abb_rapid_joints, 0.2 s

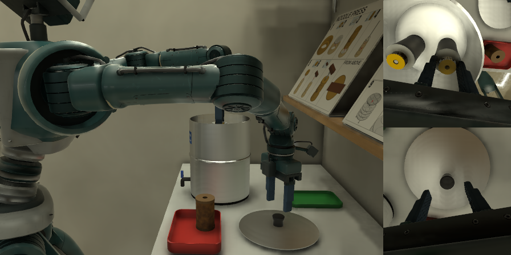R joints 95 46 -118 80 -82 67 -139, 524 -313 84, 0 0 -100, -18 -98 0, 62. L joints 98 -3 -90 58 97 -93 -162, 518 -62 255, 0 0 -100, -69 -72 0, 37. Torso joints 384. Base. Camera -77 -875 448, 51 84 -20, 85 -52 -2
T_ROB_R: MoveAbsJ [94.7,46.0,-117.9,79.7,-81.7,66.7,-138.8], vmax, fine, tool0;
T_ROB_R: g_MoveTo 62.3;
T_ROB_L: MoveAbsJ [97.9,-3.4,-90.2,57.8,96.8,-93.5,-162.3], vmax, fine, tool0;
T_ROB_L: g_MoveTo 36.7;
Set_torso [384.1];
Set_base [0.0,0.0,0.0];

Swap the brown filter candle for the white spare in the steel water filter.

T_ROB_R: MoveAbsJ [94.6,46.0,-117.8,79.6,-81.7,66.7,-138.8], vmax, fine, tool0;
T_ROB_L: MoveAbsJ [97.9,-3.7,-90.2,57.2,96.7,-93.7,-163.4], vmax, fine, tool0;
T_ROB_L: g_MoveTo 43.7;
Set_base [-0.1,0.0,0.0];
